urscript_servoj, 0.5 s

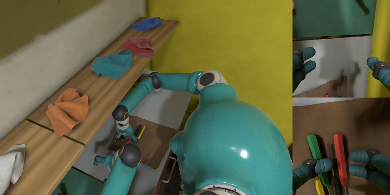R joints 72 42 -57 108 70 -98 89, 426 -87 833, 0 1 -100, 97 -24 -1, 20, tips 0 -19 130, 12 18 131, -12 18 131. L joints 78 55 -57 139 -131 102 80, 437 123 951, 57 0 -82, 80 -20 56, 79, tips 0 49 145, 12 -47 147, -12 -48 147. Torso joints 451. Base. Camera 155 351 1659, 22 -67 -71, -97 -24 -7
servoj([1.2650, 0.7312, -0.9937, 1.8873, 1.2226, -1.7046, 1.5530]) # right
rq_move(215) # right
set_thumb([0.000, -0.019, 0.130]) # right
set_index([0.012, 0.018, 0.131]) # right
set_middle([-0.012, 0.018, 0.131]) # right
servoj([1.3672, 0.9589, -0.9967, 2.4231, -2.2880, 1.7830, 1.3942]) # left
rq_move(95) # left
set_thumb([0.000, 0.049, 0.145]) # left
set_index([0.012, -0.047, 0.147]) # left
set_middle([-0.012, -0.048, 0.147]) # left
set_torso([0.451])
set_base([0.000, 0.000, 0.0000])

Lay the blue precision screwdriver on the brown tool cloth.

servoj([1.3016, 0.7411, -0.9596, 1.9090, 1.2727, -1.7493, 1.5719]) # right
set_index([0.012, -0.048, 0.147]) # left
